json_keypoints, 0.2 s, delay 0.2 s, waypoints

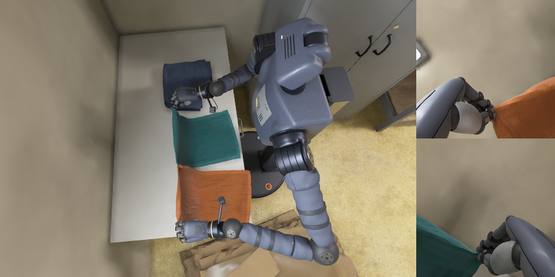R 474 -149 1027, 62 4 -78, 79 -2 62, 0, tips 14 39 124, 22 50 126, 3 48 125, -13 47 122, -28 49 109. L 490 388 1026, 61 -7 -79, -79 2 -62, 0, tips 23 -44 123, 23 -56 127, 6 -42 121, -12 -47 122, -28 -49 109. Base. Camera 355 384 2025, -2 -33 -94, -99 12 -2
{"right": {"points": [399.8, -153.0, 1121.6, 466.2, -148.5, 1021.2, 481.9, -148.9, 1033.6], "thumb": [14.1, 38.7, 124.1], "index": [22.3, 50.3, 125.7], "middle": [3.3, 48.3, 125.2], "ring": [-12.6, 46.9, 121.8], "little": [-27.6, 48.8, 109.2]}, "left": {"points": [416.6, 396.8, 1120.0, 482.4, 388.6, 1019.5, 498.1, 388.1, 1031.8], "thumb": [22.9, -43.8, 122.9], "index": [22.6, -56.3, 127.3], "middle": [5.5, -42.2, 120.7], "ring": [-12.1, -47.4, 121.8], "little": [-28.0, -49.2, 109.1]}, "base": [0.0, 0.0, 0.000]}

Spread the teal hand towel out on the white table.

{"right": {"points": [414.5, -152.2, 1110.7, 480.9, -148.4, 1010.3, 496.8, -149.0, 1022.9], "thumb": [21.0, 80.5, 98.8], "index": [18.2, 24.2, 112.3], "middle": [5.4, 36.2, 118.4], "ring": [-12.6, 47.6, 121.8], "little": [-27.6, 49.5, 109.2]}, "left": {"points": [431.0, 396.6, 1109.2, 496.8, 388.5, 1008.7, 512.5, 388.0, 1021.0], "thumb": [22.2, -80.2, 99.6], "index": [18.2, -24.5, 111.7], "middle": [4.8, -38.0, 118.2], "ring": [-12.1, -47.3, 121.8], "little": [-27.7, -49.9, 109.1]}}
